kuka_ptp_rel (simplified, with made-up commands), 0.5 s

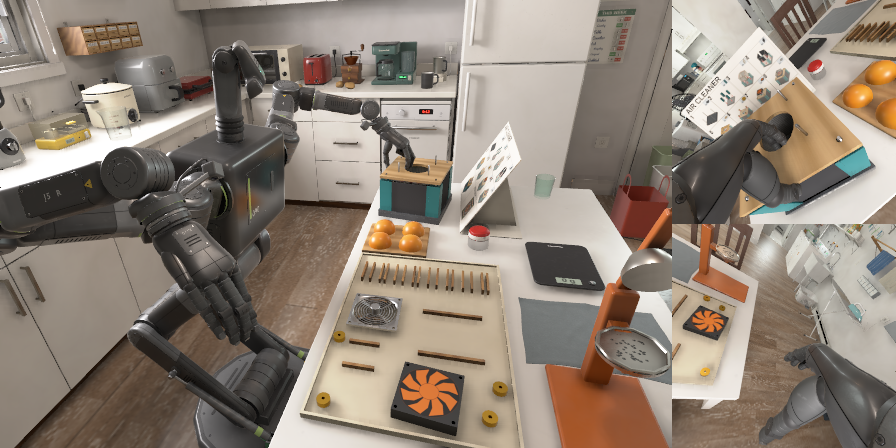R joints 71 125 -37 130 101 -74 37, 275 -455 1068, 0 0 -100, 94 -35 0, 96, tips 15 -12 123, 21 106 124, 4 106 125, -13 107 122, -28 104 102. L joints 66 117 -71 104 115 -43 -26, 325 578 910, 2 1 -100, -99 11 -1, 54, tips 15 -12 125, 24 -81 126, 6 -81 125, -10 -43 56, -22 -42 51. Torso joints 216. Base. Camera 600 -840 1452, -31 83 -47, 95 32 -6

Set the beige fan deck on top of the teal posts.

R: PTP_REL {A1 -0.06, A2 -0.04, A3 0.08, A4 0.00, A5 -0.02, A6 -0.03, A7 0.06}
L: PTP_REL {A1 -0.07, A2 -0.53, A3 -1.57, A4 -0.14, A5 -0.16, A6 1.55, A7 -0.50}
L: GRIP(39.6)
